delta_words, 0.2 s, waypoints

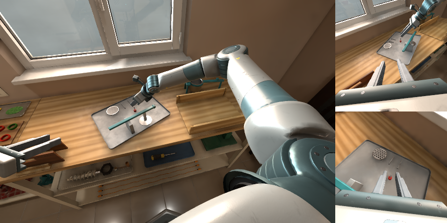R -204 585 622, -56 77 32, 49 0 87, 30. L -434 448 272, 23 58 79, 96 0 -28, 42. Base. Camera 676, 0 73 68, 100 0 0

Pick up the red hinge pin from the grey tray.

R left 8 down 33 away 5 tipaway 0 L right 0 B500500500
